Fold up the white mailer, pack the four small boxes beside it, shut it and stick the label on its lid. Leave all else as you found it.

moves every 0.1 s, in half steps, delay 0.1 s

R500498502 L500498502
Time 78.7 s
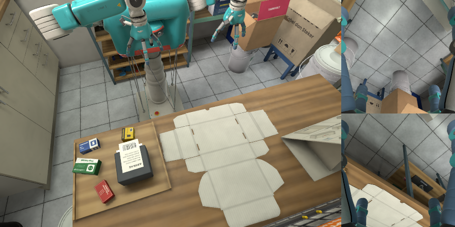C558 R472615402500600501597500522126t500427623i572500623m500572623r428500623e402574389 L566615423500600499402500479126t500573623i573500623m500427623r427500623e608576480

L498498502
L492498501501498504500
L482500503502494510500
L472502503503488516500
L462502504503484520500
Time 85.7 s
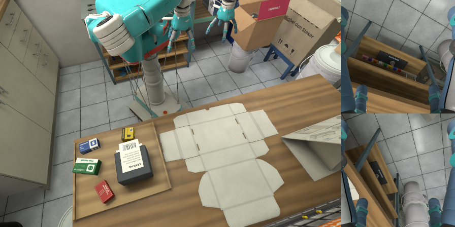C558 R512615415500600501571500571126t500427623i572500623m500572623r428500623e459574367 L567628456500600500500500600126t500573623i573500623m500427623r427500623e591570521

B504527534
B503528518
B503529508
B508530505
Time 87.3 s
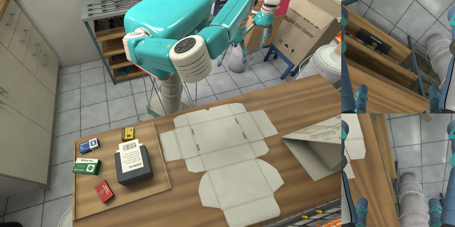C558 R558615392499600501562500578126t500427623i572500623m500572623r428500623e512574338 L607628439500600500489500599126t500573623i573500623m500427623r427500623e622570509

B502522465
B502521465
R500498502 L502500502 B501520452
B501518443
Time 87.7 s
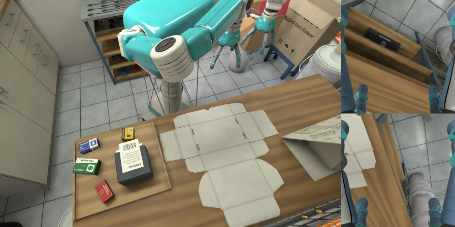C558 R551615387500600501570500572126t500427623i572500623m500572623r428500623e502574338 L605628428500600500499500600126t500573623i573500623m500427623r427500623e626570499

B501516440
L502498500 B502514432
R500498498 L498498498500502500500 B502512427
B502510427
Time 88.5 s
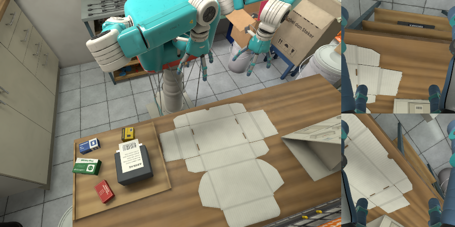C558 R520615375500600501593500537126t500427623i572500623m500572623r428500623e454574351 L586628391500600500541500591126t500573623i573500623m500427623r427500623e635570444

B503499460
R502498502 B502497474
B501496487
L501496506500498500500
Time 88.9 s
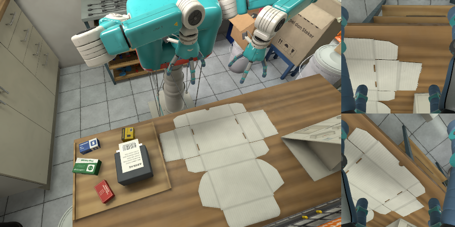C558 R514615373500600501596500529126t500427623i572500623m500572623r428500623e447574355 L582628383500600500548500588126t500573623i573500623m500427623r427500623e634570433

R501496506
hold
hold
L500498500
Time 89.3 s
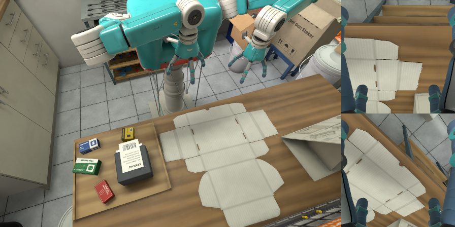C558 R515615374500600501596500529126t500427623i572500623m500572623r428500623e446574356 L582628384500600500548500588126t500573623i573500623m500427623r427500623e634570432

hold
hold
hold
Lt500499499i498500500m500490495r502500500 B500500500
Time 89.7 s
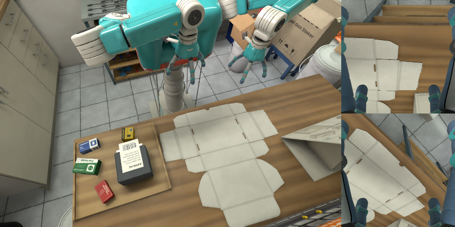C558 R515615374500600501596500529126t500427623i572500623m500572623r428500623e446574356 L582628383500600500548500588126t500573623i573500623m500427623r427500623e634570432

Lt500488503i485500504m500485491r515500504
Lt500474507i483500505m500485492r517500505
Lt500474505i483500504m500485490r517500504
Lt500473502i483500502m500488490r517500502
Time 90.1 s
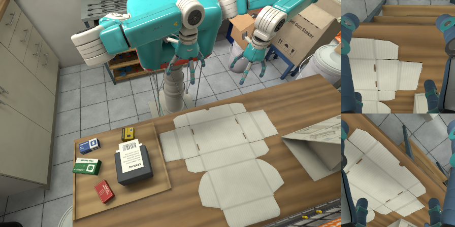C558 R515615374500600501596500529126t500427623i572500623m500572623r428500623e446574356 L582628383500600500548500588126t500555628i560500627m500412615r440500627e634570432

Lt500473499i483500501m500494495r517500501
Lt500474497i483500500m500495495r517500500
Lt500474494i483500499m500495495r517500499
Li484500498m500495495r516500498
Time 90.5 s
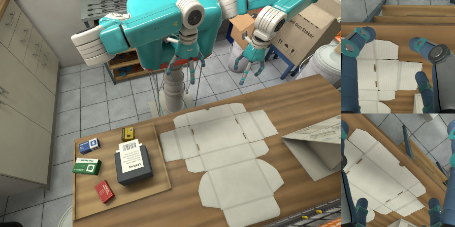C558 R515615374500600501596500529126t500427623i572500623m500572623r428500623e446574356 L582628383500600500548500588100t500519626i538500628m500405610r462500628e634570432

Lt500491497i486500498m500495495r514500498
Lt500498499i488500498m500495495r512500498
Li489500498m500495495r511500498
R501500496500502500500 L500498500503496504500i489500498r511500498
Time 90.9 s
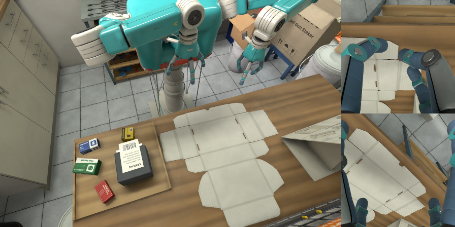C558 R515615374500600501596500529126t500427623i572500623m500572623r428500623e446574356 L582628383500600500548500588094t500510623i524500626m500402607r476500626e634570432

R515516469500518500500 L507500495512482524500i489500498m500498498r511500498
R530536440500534500500 L516504487524464547500i491500498r509500498
R538546427498542500500 L521508482530456558500
R536544423498542500500 L521508482530454560500
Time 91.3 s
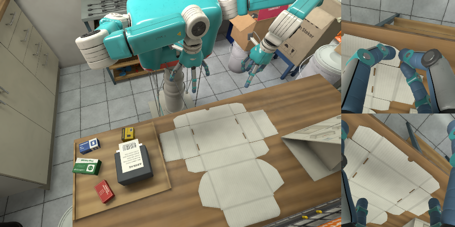C558 R519620365500600501599500512126t500427623i572500623m500572623r428500623e448576355 L583629382476597510531498595097t500510623i512500624m500399604r488500624e637574434

R534542425498542500500 L518506485530456558500
R536544425498542500500 L518506487530454558500
R538544425498542500500e541524501 L518510485530454558500
R534542427498542498500e541520503 L518510487530456556500
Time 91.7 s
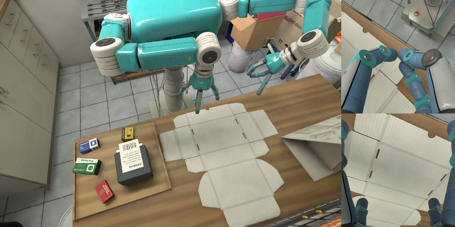C558 R527630348499600501598501481126t500427623i572500623m500572623r428500623e455582354 L587630378433573513502484599097t500510623i511500623m500399604r489500623e643585439

R530534436498536498500 L514506489525462551500e520556525
R526530447498530500500 L511504492521468543500e518560525
R523530454498526500500 L509506492518472537500
R516548463498520498500 L505502495512482522500
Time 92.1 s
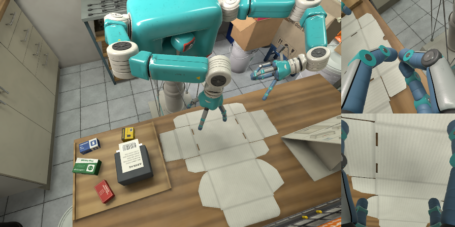C558 R535639334499600501589501454126t500427623i572500623m500572623r428500623e467588356 L590632375408539500484463591097t500510623i511500623m500399604r489500623e648599445

R511568472498512498500e510524498 Le506528509
R505584481e514550498
R504586489500502500500e512562496
R501560496e506540499 L498498502500500500500
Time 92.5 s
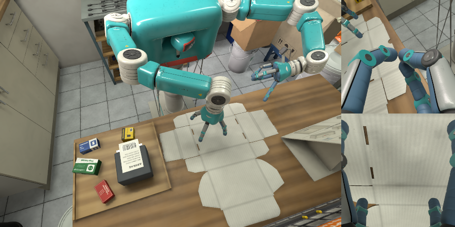C558 R537657329500600500586500449126t500427623i572500623m500572623r428500623e470599356 L590632374407536498483461590097t500510623i511500623m500399604r489500623e649603447

R500516500e502510500
L499496504
hold
hold
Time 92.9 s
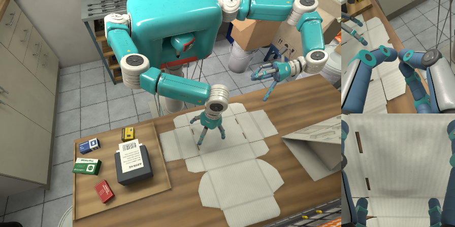C558 R537660329500600500586500449126t500427623i572500623m500572623r428500623e471600356 L590632375407536498483461590097t500510623i511500623m500399604r489500623e649603447

hold
R498494502
R498492502 L498496502
hold
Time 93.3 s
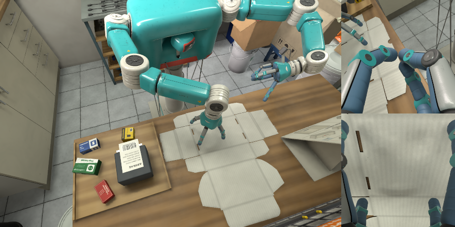C558 R537659329500600500586500449126t500427623i572500623m500572623r428500623e470600356 L590632374407536498483461590097t500510623i511500623m500399604r489500623e649603447

hold
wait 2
R500500500
R498504500
R498508498
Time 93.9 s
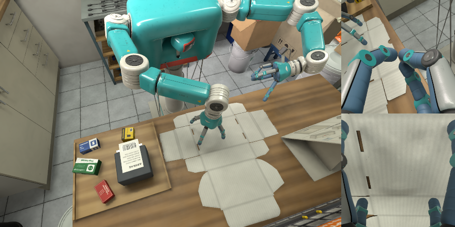C558 R537659329500600500586500449126t500427623i572500623m500572623r428500623e470600356 L590632375407536498483461590097t500510623i511500623m500399604r489500623e649603447

R497508496
R499508496
R497508496
R497508496
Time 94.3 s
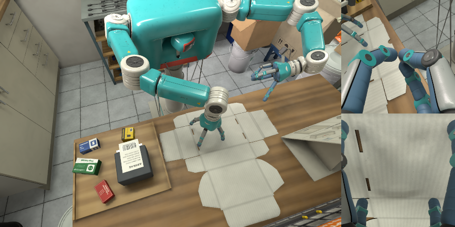C558 R537661328500600500586500448126t500427623i572500623m500572623r428500623e471601356 L590632375407536498483461590097t500510623i511500623m500399604r489500623e649603447

R497506496
R500506498
R500508498
R498508498
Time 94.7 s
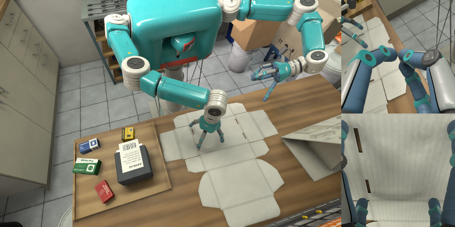C558 R536663327500600500586500448126t500427623i572500623m500572623r428500623e471602356 L590632375407536498483461590097t500510623i511500623m500399604r489500623e649603447

R497508496
R497506496
R499508496
R500508498
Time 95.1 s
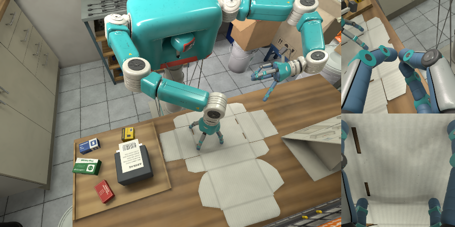C558 R536666326500600500586500448126t500427623i572500623m500572623r428500623e471604356 L590632375407536498483461590097t500510623i511500623m500399604r489500623e649603447

R498508500
R498506500498502500500
R498508502
R500510502
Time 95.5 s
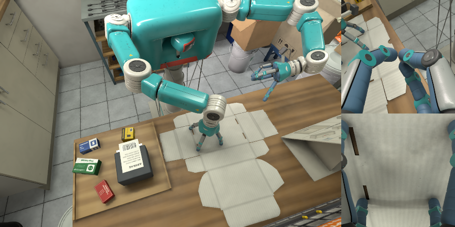C558 R536668325500600500585500448126t500427623i573500623m500572623r428500623e471605356 L590632375407536498483461590097t500510623i511500623m500399604r489500623e649603447

R500496502
hold
hold
hold
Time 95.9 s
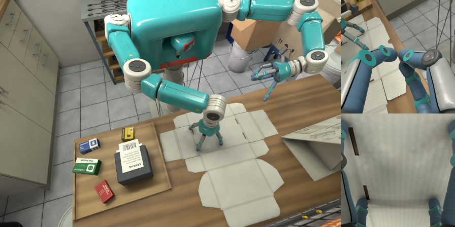C558 R536668325500600500585500448126t500427623i573500623m500573623r428500623e471605356 L590632374407536498483461590097t500510623i511500623m500399604r489500623e649603447

Ri499500501
hold
R501500504 L502502498
R499504508 L503510493
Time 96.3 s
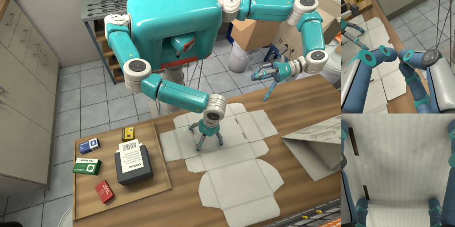C558 R536668325500600500585500448126t500427623i573500623m500573623r428500623e471605356 L590632374407536498483461590097t500510623i511500623m500399604r489500623e649603447

R500508512i499500500 L504516489e496520488
R500512514 L506516489e498526488
R502512514500498502500 L506518489e496524488
L506518487e496526487
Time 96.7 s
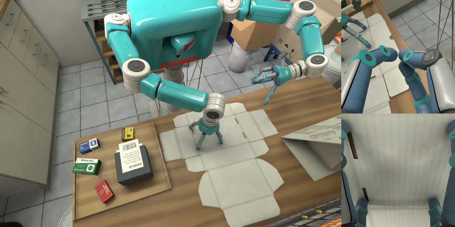C558 R536668327501600500585499447126t500427623i573500623m500573623r427500623e470605356 L591636372407536498483460590097t500510623i511500623m500399604r489500623e648606445

R500512512 L506512485e494522487
R495512521 L504518489500502500500e494524487
R491512534498498502500 L506518487e494522487
R486512547498496502500 L504520487e494522487
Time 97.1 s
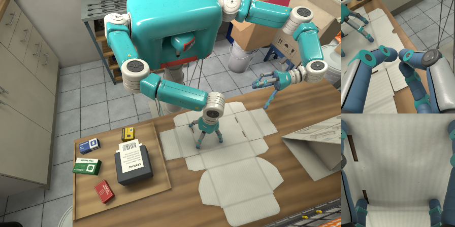C558 R536668329501600501585500448126t500427623i573500623m500574623r426500623e470605355 L592640369407536499483461590097t500510623i511500623m500400604r489500623e647611442

R485512555i499500500 L504514487e494520489
R483512558498496502500m500498501r502500501 L504514489e492524489
R482512560498494502500t500501501 L506518489e492524487
R482512560m500497501 L506516487e491518485
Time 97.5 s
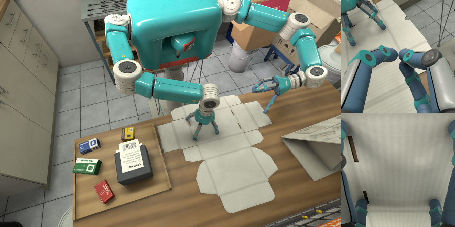C558 R533668340500600501587500450126t500427623i573500622m500574622r426500623e464604353 L594644366407536499484461590097t500510623i511500623m500400604r489500623e646616439

R482512560498496500500 L505514491e494514489
R482512560498496500500t500502500i498500501 L501504496e497508494
R484512549m500497501r503500501 Le498506500
R491512528
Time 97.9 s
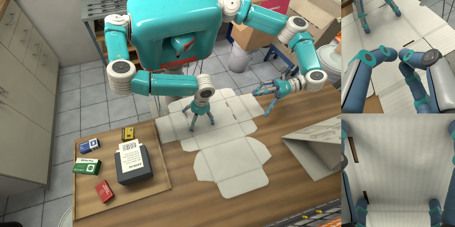C558 R529668351500600500588500452126t500427623i573500622m500574623r426500623e459602352 L594647364407536499484460590097t500510623i511500623m500400604r489500623e644619437

R496512511t500502501i498500502
Rm500497502
hold
Rt500502501
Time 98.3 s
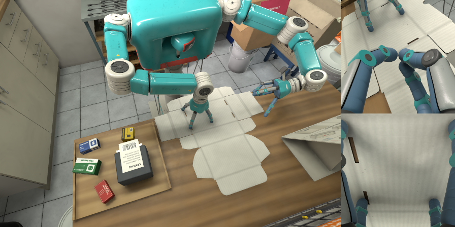C558 R529668352501600500588500452126t500427623i573500623m500573623r427500623e458602352 L594647364407536499483461590097t500510623i511500623m500400604r489500623e644620437

Rm500496501
L500498500
hold
hold
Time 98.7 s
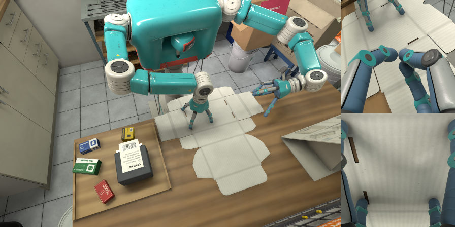C558 R529668352501600500588500452126t500427623i573500623m500572623r427500623e458602351 L595647364407536499483461590097t500510623i511500623m500400604r489500623e644620437

Rt500503501 L500496500
Ri497500500
B499500500
B492500500
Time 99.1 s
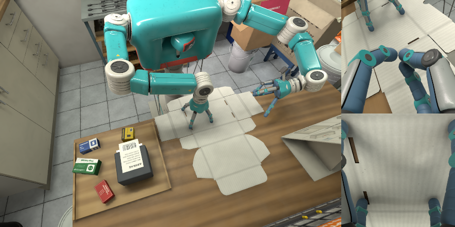C558 R529668352500600500588500452126t500427623i573500623m500572623r427500623e458602352 L595647364407536499483461590097t500510623i511500623m500400604r489500623e644620437

Rr503500501 B483500500
Rm500497501 B480500499
B486500499
hold
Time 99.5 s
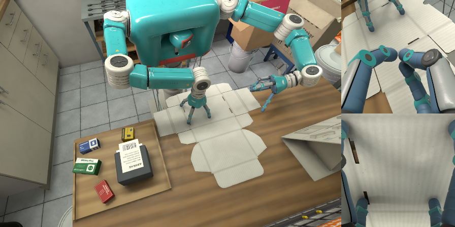C558 R527668359500600500588500453126t500427623i573500622m500573623r428500623e457602357 L593646371407536499483461591097t500510623i511500623m500400604r489500623e642620443

Ri497500502
Rr502500501
Rm500498502
Rt500503502
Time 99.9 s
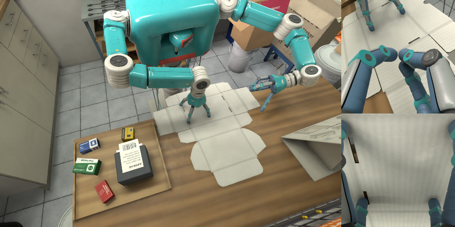C558 R527668360500600500588500453126t500427623i573500623m500572623r428500623e456602358 L593646371407536499483461590097t500510623i511500623m500400604r489500623e642620444

hold
hold
R500504500494500499500r501500501 L500510498e495516497 B500500500
R498508502487500496500 L499522494e491530493
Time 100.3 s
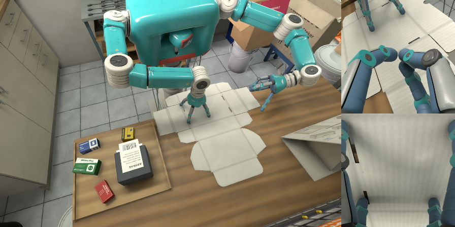C558 R527668360500600500588500453126t500427624i573500623m500572624r428500623e456602358 L593647371407536499483461590097t500510623i511500623m500400604r489500623e642620444

R498508502483500495500i496500502m500498500r500500501 L497528492e488536492
R498508502479500493500t500503501r500500499 L497526492e488532492
R498508502479500493500t500503500m500499499r500500499 L499526492e488528492
R498508502481500495500 L499526492e488520490
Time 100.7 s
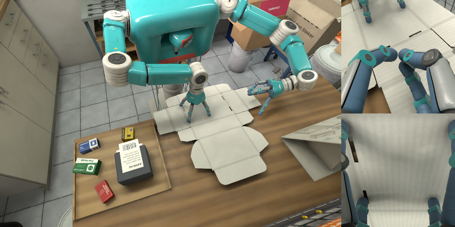C558 R527667360505599486588489454126t500427623i573500623m500572624r428500623e455599358 L592653369407536499484461590097t500510623i511500623m500400604r489500623e639628442

R498508500485500496500 L498528490
R500508498489500498500 L494526491
Ri496500501 L480516491
R500510498496500499500m500500501 L468504489
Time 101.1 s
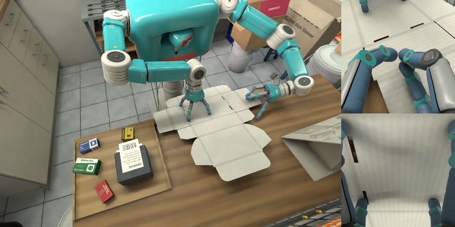C558 R527667360507598480588485455126t500427622i573500623m500572623r427500623e455598358 L590659367407536499484460590097t500510623i511500623m500400604r489500623e637631440

L460498489
Rt500504502 L458496489
L458498489
Rr500500501 L456498489
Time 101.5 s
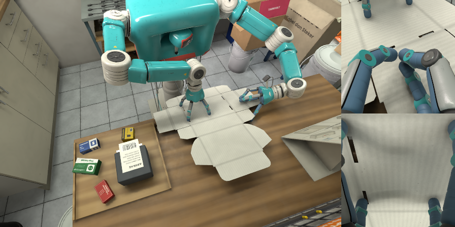C558 R527667360507598480588484455126t500427623i573500623m500572624r427500623e455598358 L583659365407536499483460590097t500510623i511500623m500399604r489500623e635632438

Rt500504502 L454498490
L456498489
L456498489e489500484
R499510496500502500500i496500502m500500499 L460496491500504500500
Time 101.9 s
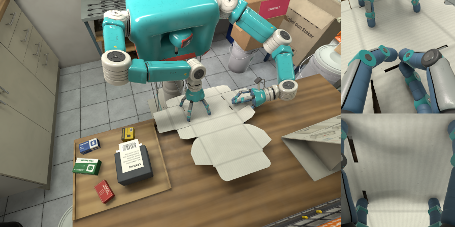C558 R527667360507598479588485455126t500427623i573500623m500572624r427500623e455598358 L573659362407536499483460590097t500510623i511500623m500399604r489500623e633633435

R499512496506502501500 L482486499496518499500
R499514496515500504500t500504502 L504478510493532495500
R499514496519500505500r501500500 L517476515486540490500m500501501
R499516496519500505500 L518480521477542486500
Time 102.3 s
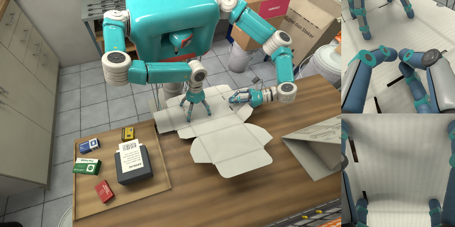C558 R527667360505599488588490453126t500429624i572500623m500573622r427500623e454599358 L571657364410540515499464593099t500510623i511500623m500397602r489500623e629630428

R499520496519500507500m500500501 L520484523471542485500
R500522498520500511500t500501500 L520488523467542487500m500504504
R500520498r501500500 L518496521465542488500e502470489
Rt500500499i497500501 L517502519463540488500m500504504e507468495
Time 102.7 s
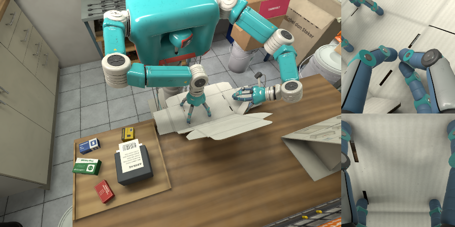C558 R527667359503600498588496453126t500429624i572500624m500574623r427500623e455602358 L577657369421554529523481596097t500510623i511500623m500399604r489500623e629625425

Rm500499501r502500500 L515504520463540488500m500504504
L517506515465538488500m500504503
Rm500498501 L530514499476524492500
R498512500503502504500t500501500r502500501 L548518482m500504503
